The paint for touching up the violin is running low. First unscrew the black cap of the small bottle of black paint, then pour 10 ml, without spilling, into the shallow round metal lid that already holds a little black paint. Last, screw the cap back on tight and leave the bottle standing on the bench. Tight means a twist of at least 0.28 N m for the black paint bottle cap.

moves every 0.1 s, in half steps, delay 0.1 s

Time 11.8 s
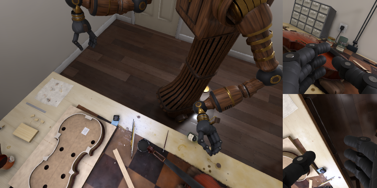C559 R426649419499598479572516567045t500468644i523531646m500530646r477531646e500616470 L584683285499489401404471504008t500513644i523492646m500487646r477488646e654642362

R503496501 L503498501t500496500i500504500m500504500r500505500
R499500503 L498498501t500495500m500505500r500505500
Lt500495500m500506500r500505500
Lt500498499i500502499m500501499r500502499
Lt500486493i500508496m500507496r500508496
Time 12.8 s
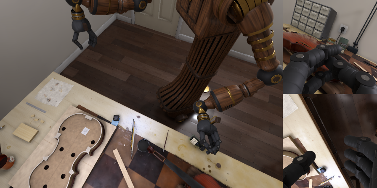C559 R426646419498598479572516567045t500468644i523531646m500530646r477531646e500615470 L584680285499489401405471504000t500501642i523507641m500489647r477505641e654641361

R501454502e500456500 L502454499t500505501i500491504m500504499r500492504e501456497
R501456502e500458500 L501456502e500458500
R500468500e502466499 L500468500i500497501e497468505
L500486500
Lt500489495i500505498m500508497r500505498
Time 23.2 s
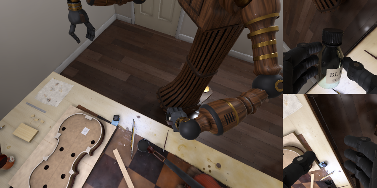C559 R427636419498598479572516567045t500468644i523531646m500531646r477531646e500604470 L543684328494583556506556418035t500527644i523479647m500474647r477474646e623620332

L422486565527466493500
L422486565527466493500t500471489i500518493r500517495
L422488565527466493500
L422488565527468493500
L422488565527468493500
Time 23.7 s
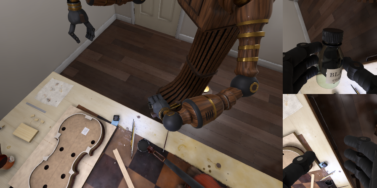C559 R426636420498598479572516567045t500468644i523531646m500530646r477531646e500604470 L521680346479567571534573441035t500527644i523479647m500474647r477474646e610633341

L420488564529468491500
L420488564529468491500
L417488563529470491500
L419488562530470488500
L419486560530470488500
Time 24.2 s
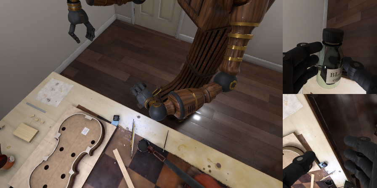C559 R426636419498598479572516567045t500468644i523531646m500530646r477531646e500604470 L498676364462549578554581476035t500527644i523480646m500475647r477474646e598643354

L420486558529470486500
L419484556531470486500
L419484554533472485500
L419484554533474485500
L419484554532474483500
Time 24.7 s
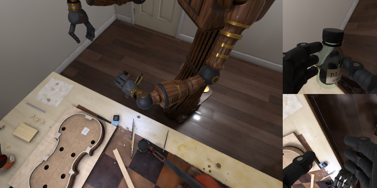C559 R427636419498598479572516567045t500468644i523531646m500530646r477531646e500604470 L475672380446532577566573516035t500527644i523480646m500475647r477474646e586648368

L419482554532474481500
L419480554532474483500
L421480555532474483500
L422478557532474483500
L422478557532474483500
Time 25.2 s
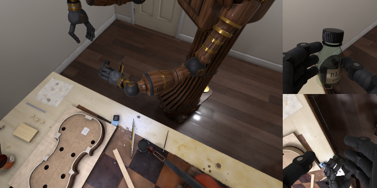C559 R426636419498598479572516567045t500468644i523531646m500531646r477531646e500604470 L452667394432519571569551552035t500527644i523480646m500475647r477474646e572648382

L424480556533474485500
L431482554529474486500
L449484544522480489500
L468488531515484493500
R502498499 L480492517510488497500
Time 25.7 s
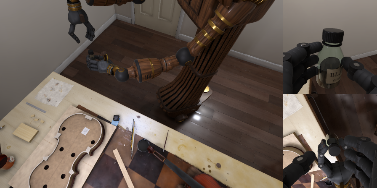C559 R426636420498598479572516567045t500468644i523531646m500530646r477531646e500604470 L432663409420511559559523577035t500527644i523480646m500475647r477474646e562646397

R501498497 L490496508506492498500
L494498500
hold
hold
R503498501
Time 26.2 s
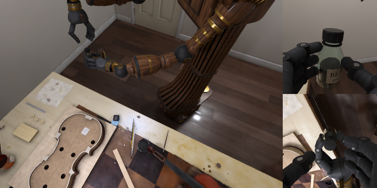C559 R426636419498598479572516567045t500468644i523531646m500530646r477531646e500604470 L429662411416510554555518582035t500527644i523480646m500475647r477474646e560645400

L503498503
hold
L501498502
L501498502
hold
hold
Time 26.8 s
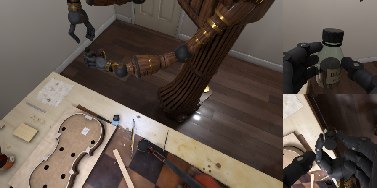C559 R426636419498598479572516567045t500468644i523531646m500531646r477531646e500604470 L429662412416510554555518582035t500527644i523480646m500475647r477474646e560645400

R500506500t500501500i500499500m500499500r500499500
R501518497t500509498i500495499m500495499r500495499
R500534494501500502500t500502500i500499500m500499500r500499500
R501544489t500510498i500495499m500495499r500495499
R501542491501502502500t500499502i500500501m500500501r500500501
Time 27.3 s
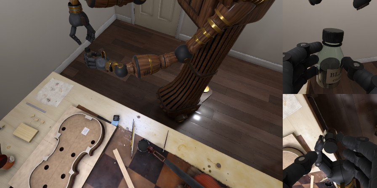C559 R426640419498598479572516567038t500472644i523528646m500528646r477528646e501605470 L429662412416510554555518582035t500527644i523480646m500475647r477474646e560645401

R500534494t500505500i500497500m500497500r500497500
R501524496t500496502i500501501m500501501r500501501
R501512497
R502504499
R500500500t500498500
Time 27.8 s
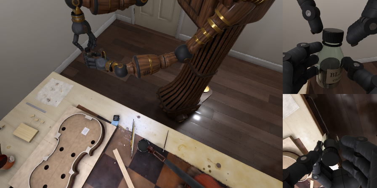C559 R426649417497598480573516567036t500473645i523527647m500527647r477527647e502607470 L429662412416510554555518582035t500527644i523480646m500475647r477474646e560645401

hold
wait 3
R503498501
hold
hold
hold
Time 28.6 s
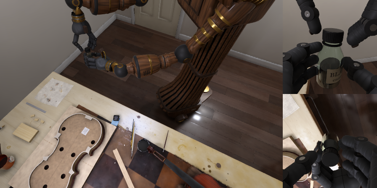C559 R426649417497598479573516567039t500471645i523527647m500527647r477527647e502607470 L429662412416510554555518582035t500527644i523480646m500475647r477474646e560645400

Rt500505500i500495500m500495500r500495500
R500498500
Rt500505500i500495500m500495500r500495500
R501498502t500505500i500495500m500495500r500495500
Rt500505500i500495500m500495500r500495500 Lt500472489i500519492m500520493r500517494
R501498502t500505500i500495500m500495500r500495500
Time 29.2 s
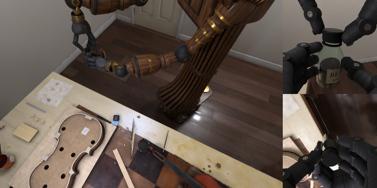C559 R426649417497598479573516567026t500477645i523521647m500521647r477521647e502607470 L429662412416510554555518582035t500527644i523480646m500475647r477474646e560645400

Rt500505500i500494500m500494500r500494500
R502498499t500505500i500495500m500499500r500495500 L503498501
R499500503t500501500i500494500m500500499r500497500 L499498503
Ri500494500r500500499
Rt500500499i500494500
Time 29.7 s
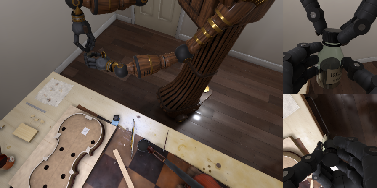C559 R426649417497598480573516567022t500480646i523513647m500520647r477517647e502607470 L429661412416510554555518582035t500527644i523480646m500475647r477474646e561645400

Ri500494499
Ri500494500
R503498497t500507498i500497499m500497499r500497499
Rt500519493i500493496m500491497r500491497
Rt500528486i500489493m500485494r500485494
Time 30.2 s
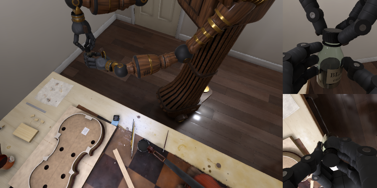C559 R426649417497598479573516567021t500481645i523505646m500520647r477517646e502607470 L429661412416510554555518582035t500527644i523480646m500475647r477474646e560645401

Rt500528485i500489494m500482494r500483494
R501498502i500492496m500481493r500481493
Rt500525487i500496499r500480492
Rt500524487i500499500
hold
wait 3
